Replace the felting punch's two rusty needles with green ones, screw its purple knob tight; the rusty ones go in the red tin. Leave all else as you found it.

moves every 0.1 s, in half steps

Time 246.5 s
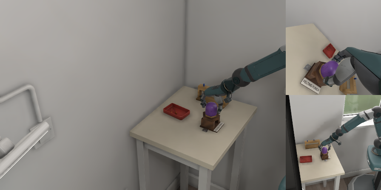C531 R565706560505598519419492559058t515511624i521584626m504583625e636605482

R496504492533448471500t500504500i500496500m500495500
R497502495520466477500t500504500i500495500m500495500
R499500497511480487500t500504500i500495500m500495500
R498500499506490494500t500504500i500495500m500500501
Rt500499500i500495500m500501500
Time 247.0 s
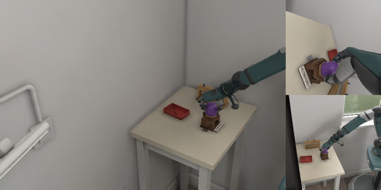C531 R565706560512591540405499531047t516515624i521578626m504577625e636605481

R500500500496506501500i500498500
R499502502489512503500t500510499i500494499m500496499
R499502502488514504500t501522496i500487497m500491498
R499502502488514504500t502531492i500480495m500488497
R501500503487516506500
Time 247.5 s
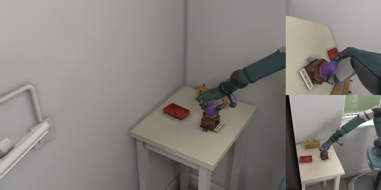C531 R565707560513594531408500540044t514517624i521575625m504576625e635605482

R501500504485520506500t505531492i499480495m500489497
R501500504485520508500
R501500504487520508500
R503500505487520508500t507531492m501490498
R503500505487520508500
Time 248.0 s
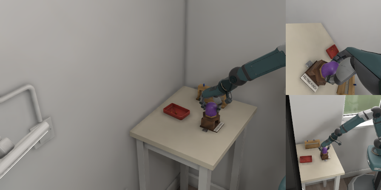C531 R565707560510598517417500555043t512517624i521575625m504575625e634606484

R503500503489520509500
R503500503489520509500
R503500503489522509500t510531492
R503500503488522511500
R503500503490522511500
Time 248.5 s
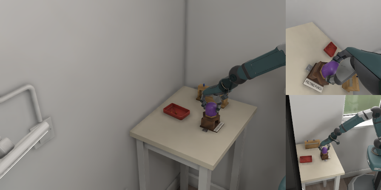C531 R565707560504600505428500570043t511517624i522575625m504576625e634606484

R503500503491520510500
R505500504491520510500t512531492
R505500504490520511500
R505500504493514508500
hold
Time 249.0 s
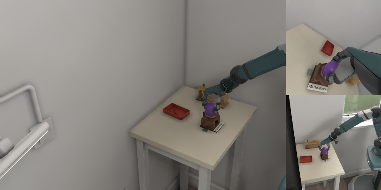C531 R564707560496600497440500580042t516518624i522574625m504576625e635606484

hold
Rt505524494i499485496m500491498
Rt502509498i499494499m500496499
Rt500499500i500501500m500501500
Rt500497500i500503500m500503500
Rt500495500i500505500m500505500
Rt500490500i499510500m500510500
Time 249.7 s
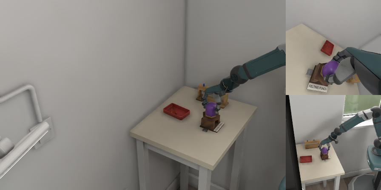C531 R565707560496600497441500581048t516515624i522578625m504579625e635606485

Rt499492500i499509500m500507500
Rt499496500i499505500m500503500
R500498500500500500500t499497500i500503500m500502500
R502480501t500493500i500507500m500507500
R504460501499502502500t500496500i500504500m500504500
